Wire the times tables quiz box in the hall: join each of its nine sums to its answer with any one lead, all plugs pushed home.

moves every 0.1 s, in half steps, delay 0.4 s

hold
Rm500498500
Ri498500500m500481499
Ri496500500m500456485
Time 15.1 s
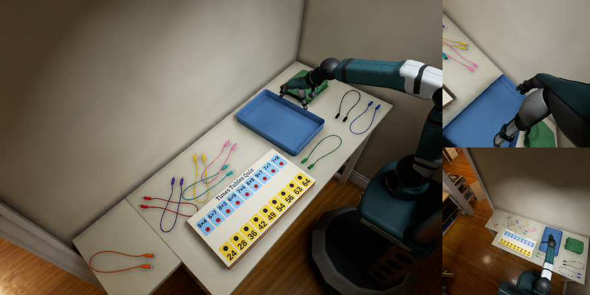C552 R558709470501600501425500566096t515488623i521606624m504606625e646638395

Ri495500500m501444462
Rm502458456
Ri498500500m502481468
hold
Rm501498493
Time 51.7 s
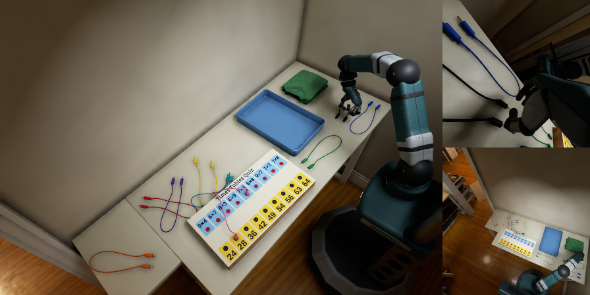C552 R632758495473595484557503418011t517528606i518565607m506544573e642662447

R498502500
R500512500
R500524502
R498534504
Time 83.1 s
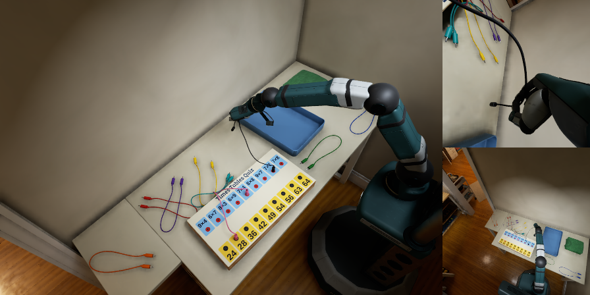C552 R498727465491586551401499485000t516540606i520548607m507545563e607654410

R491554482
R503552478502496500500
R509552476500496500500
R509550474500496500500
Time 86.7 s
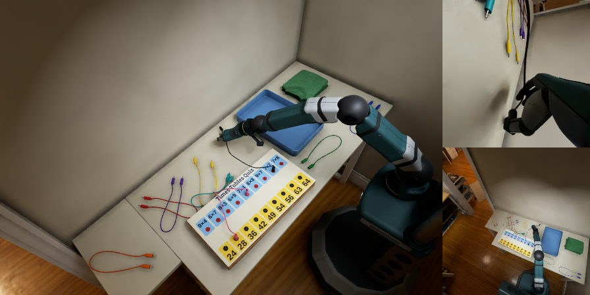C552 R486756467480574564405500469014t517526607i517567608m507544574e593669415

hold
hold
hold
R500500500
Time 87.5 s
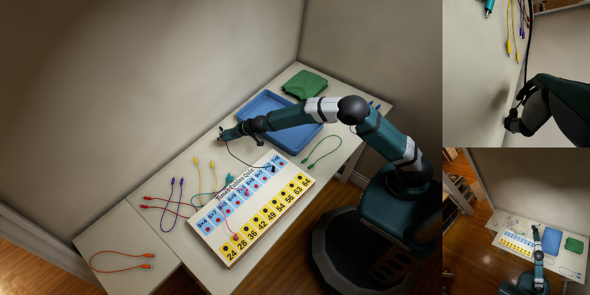C552 R486756467479574564405500469012t517528606i517566608m506544574e593669415

R512514469500496500500
R514516465500496500500
R514518463500496500500t499492500i499507500
R514518463500494500500t498485506i498518509
R512516467t499482514i498525518
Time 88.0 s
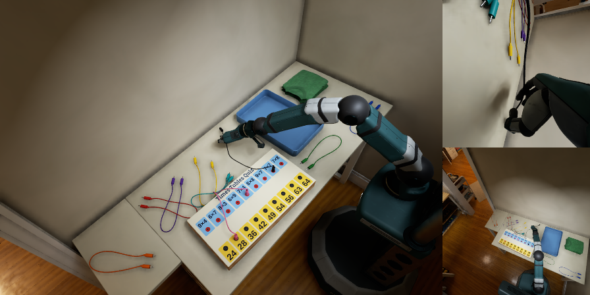C552 R487758464479574563405500468012t517528606i517566608m506544574e593668414

R509512476500496500500t500480517
R505508484t502487512
Rt500492505
Ri500499500
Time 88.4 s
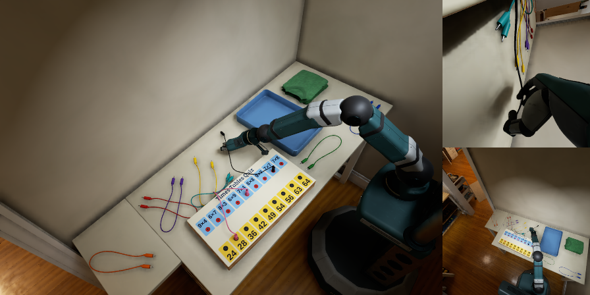C552 R490761456476574563406500465022t516521607i516573610m506544574e594666411

R500498500t500499500
Rt499500500
R498498500t499500500
hold
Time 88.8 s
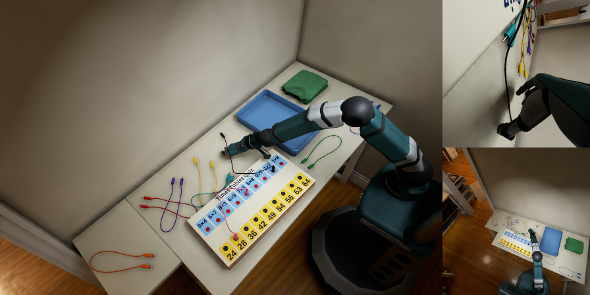C552 R491763453475574562407500463051t517502624i515593626m506544574e594666410

hold
R500498498
R498498498
R498498500
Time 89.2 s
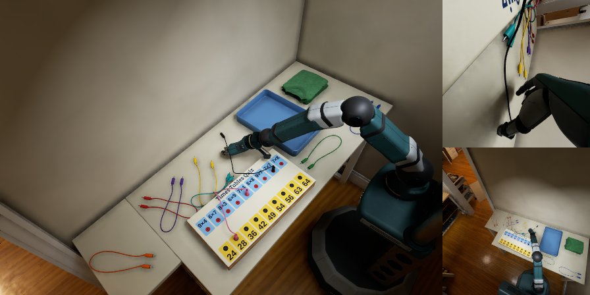C552 R491763453475574562407500463052t516501625i515592625m506544574e594666410

hold
R500498500
hold
R498496500
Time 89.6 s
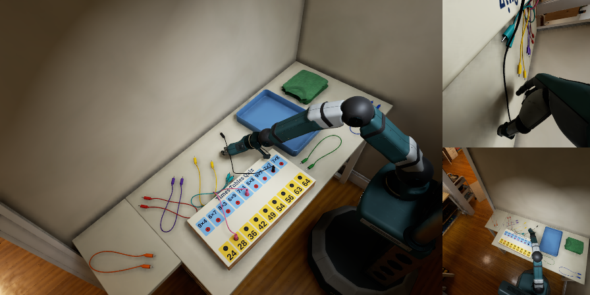C552 R491763452475574562407500463052t515501625i515592625m506544574e594666410

R498486500
R500476500
R502462500
R500454500
R500460500
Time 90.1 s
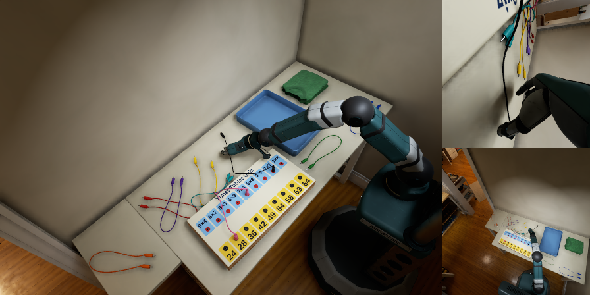C552 R490762452475574562407500463052t515501625i515592625m506544574e594666410

R500474500
R500488500
hold
R500498500
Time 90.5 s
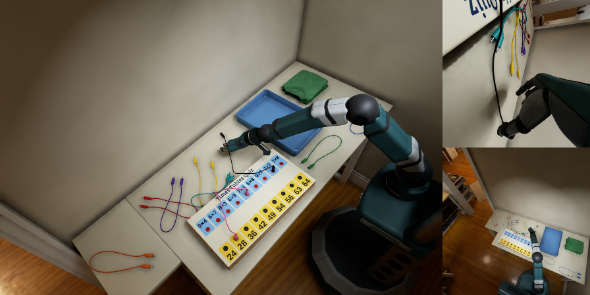C552 R490755452475574562407500463052t515501625i515592625m506544574e597662409

hold
R500496500t500503499i500495496
R500484502t500508494i500488485
R498470508t500511486i501488483
R486462531504502500500t500511484i501490487
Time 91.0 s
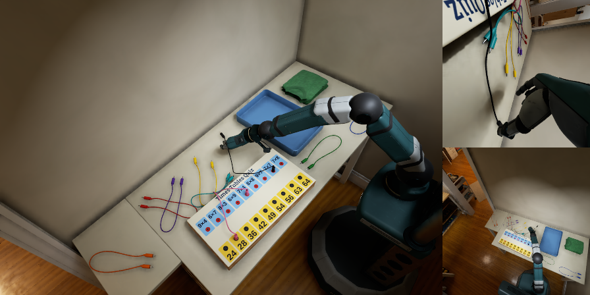C552 R490751452475574562407500463052t515501625i515592625m506544574e598661408

R475468557508502502500t501509487i502491495
R466500578508504502500t501511494i501490499
R462532588508506504500t501509498i501495500
R464558582508506504500t500504499i500495500
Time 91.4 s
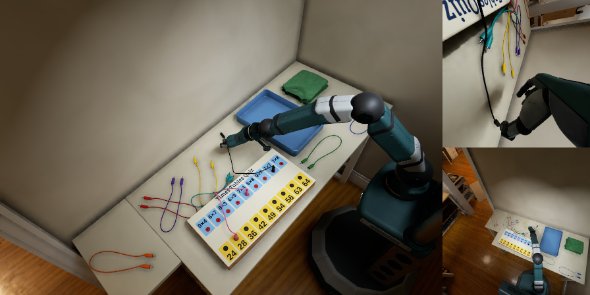C552 R490748453475574562407500463037t516510619i515580613m506544574e600660408

R473564567508504502500
R486552539506502502500
R495536516504500502500t500502500
R500518504t501503500
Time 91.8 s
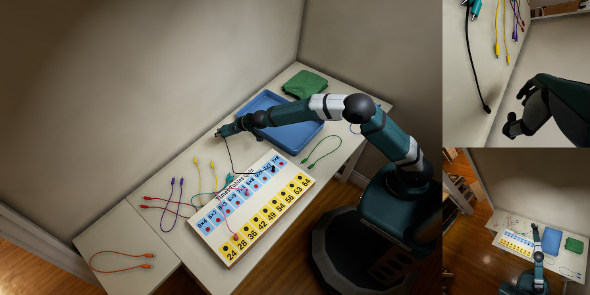C552 R483747469476570567406500466020t517522607i517569608m506544574e594667414

Rt501503500
R500502500t500499500i500498500
Rt500502499i501496498m500500499
R500504500t500501500i500498499m499500500
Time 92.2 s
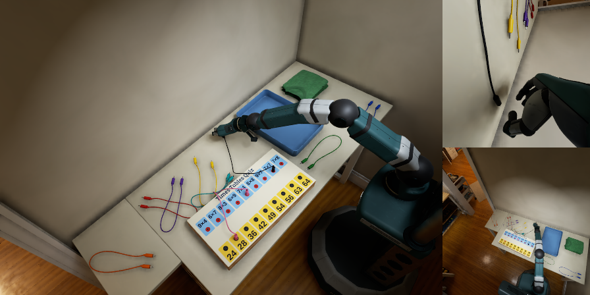C552 R480758478476567570405500468017t516523606i517567608m506544574e589678420

R500516500t500502500i500501500m500500501
R500532500m500500501
R500544500
R500544500t500505500i500495500
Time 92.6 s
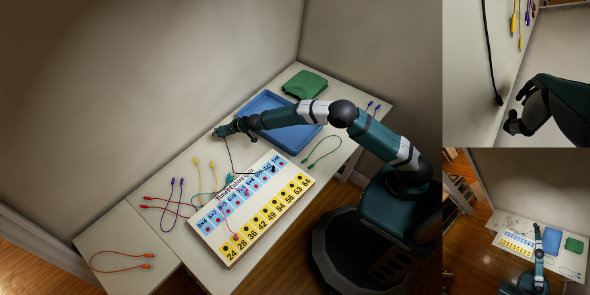C552 R480759478476567570405500468014t517525606i517565608m506544574e588678420

R500534500
R500520500
R502512498t501502500i501495500
R502512500t501502500
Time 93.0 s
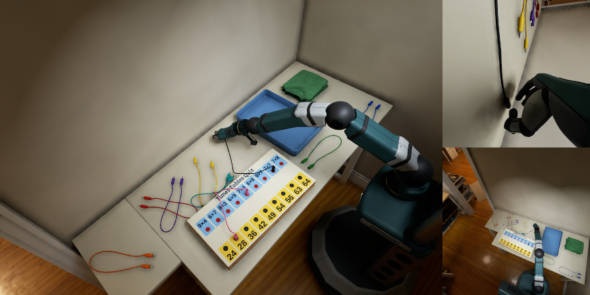C552 R479765478476567570405500468012t517527606i518566608m506544575e587681420

hold
Rt501503500i501495500
Ri501495500
R502510500
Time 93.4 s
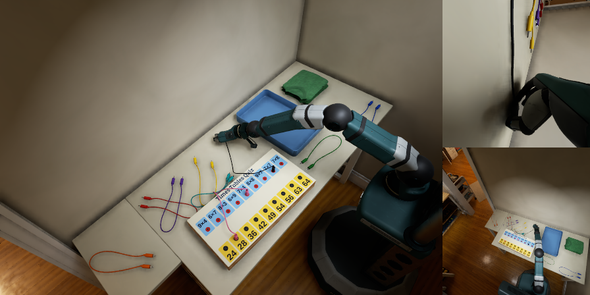C552 R479769478476567570405500468006t517532606i518562608m506544574e585684421

R504504500t501502498i501495497m500500499
R504492502t501509494i502489493m500500497
R502474502t501515491i503484489
R500460500t501514492i503486491m500500497
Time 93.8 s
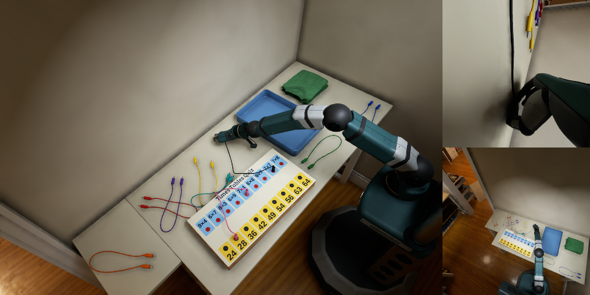C552 R479769478476567570405499468003t517534606i518560608m506544574e585684421

R500464500t501511495i502489494m500500497
R500476500t500507497i501492496m500500497
R500488500m500500497
Rm500500497
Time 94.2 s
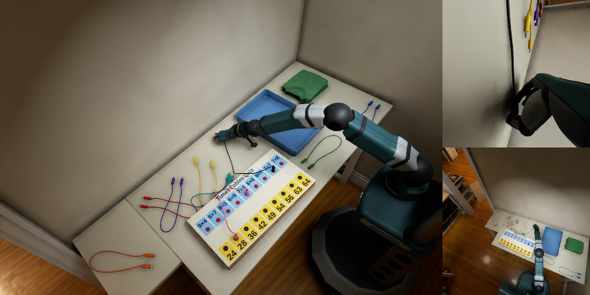C552 R479766478476567570405500468002t518535605i518558608m506544572e586682421

Rm500500497
hold
R502496500m500500497
R502482498496504504500
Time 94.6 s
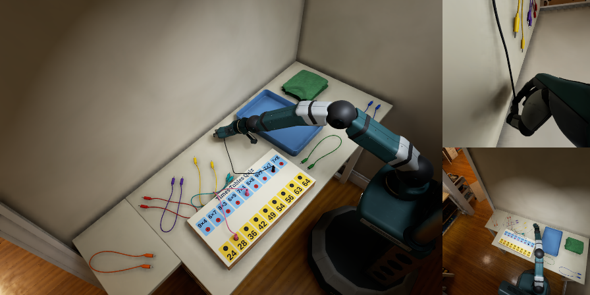C552 R479761478476567570405500468001t518535606i518559608m506544569e588679420

R504468492488508505500
R511456479475516511500m500501498
R518448463463522514500
R529448443457526516500
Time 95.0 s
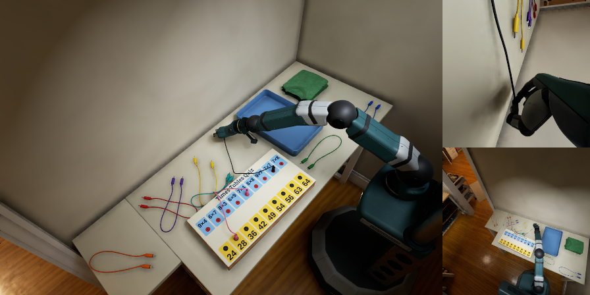C552 R480760478476567570405500468001t518535606i518559608m506544565e588679420

R535452430457524518500t500508497i502491495
R540456420457522516500
R544460412457520514500t501510495i502489493
R547466406459518514500t501511494i502487492
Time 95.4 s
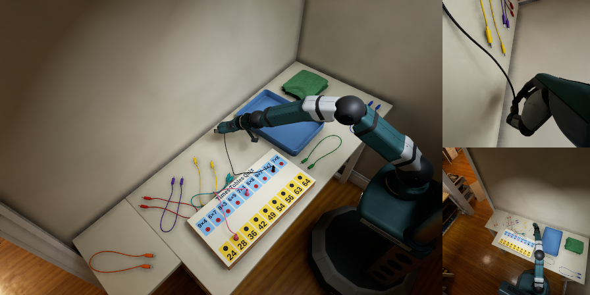C552 R483751471478579558403486483002t518535606i518559608m506545563e592672417

R547468402461516512500t501513493i502486491
R549472398461514510500t501515492i503484490
R549476398461514510500t502517490i503483488
R549478396459514510500
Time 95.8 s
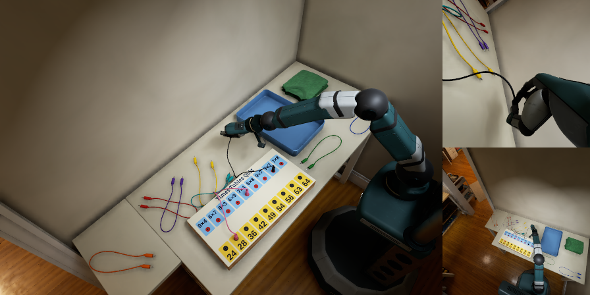C552 R491742452475590535404471506002t518535606i519559608m506545562e602658409

R549480394460512508500t502517490i502482487
R549484394460512506500i503482488
R549488394460512506500
R547494396458512504500
